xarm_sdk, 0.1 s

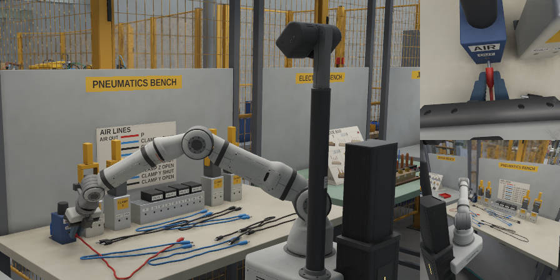R 676 500 45, 57 1 -82, 3 -100 1, 12. Base. Camera -955 1321 633, 74 -65 -15, -66 -75 0
arm.set_servo_cartesian([676.2, 499.7, 44.8, 179.5, -34.8, 2.0])
arm.set_gripper_position(96)
base.move(0.0, 0.0, 0.0)

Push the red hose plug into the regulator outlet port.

arm.set_servo_cartesian([676.4, 502.0, 47.5, 179.5, -32.9, 2.0])
arm.set_gripper_position(0)
base.move(-0.1, 0.0, 0.0)
